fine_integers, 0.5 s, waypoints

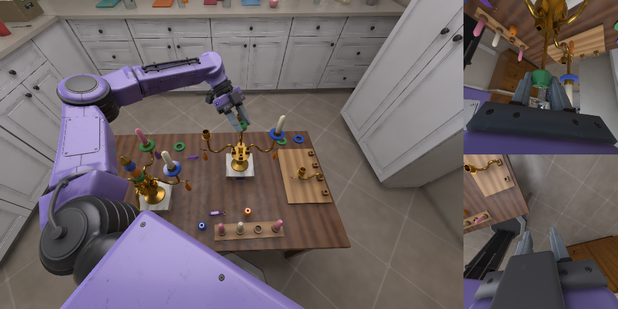R 522 -359 407, 0 0 -100, 39 -92 0, 35. L 527 215 298, -18 -66 -73, 96 -27 0, 34. Base. Head 29 54. Camera 114 35 746, 51 28 -81, 48 -88 0
52244,-35912,40681,30770,6278,-60,3534,52720,21532,29846,20427,15506,-8098,3429,0,0,0,4983,9481

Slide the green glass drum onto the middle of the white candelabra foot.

52220,-35844,40640,30771,6278,-58,3534,52720,21532,29046,20488,15533,-8011,2431,-116,0,2,4966,9479
